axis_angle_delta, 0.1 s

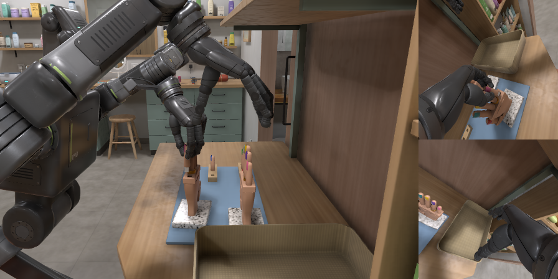R 526 -297 344, 1 -1 -100, 100 -1 1, 96, tips 15 -12 123, 21 106 124, 4 106 125, -13 107 122, -28 104 102. L 424 -93 209, 3 0 -100, -77 64 -2, 8, tips 15 -36 125, 24 -60 125, 6 -58 125, -10 -42 58, -21 -41 53. Camera 513 -839 475, -4 95 -30, 100 4 -1

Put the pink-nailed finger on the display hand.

right position: 0.0 0.0 0.0
left position: 0.1 0.0 -0.5; gripper: 0.0; thumb: 0.0 -0.6 -0.2; index: -0.1 0.3 -0.1; middle: 0.0 0.2 -0.1; ring: 0.0 0.0 0.0; little: 0.0 0.0 0.0
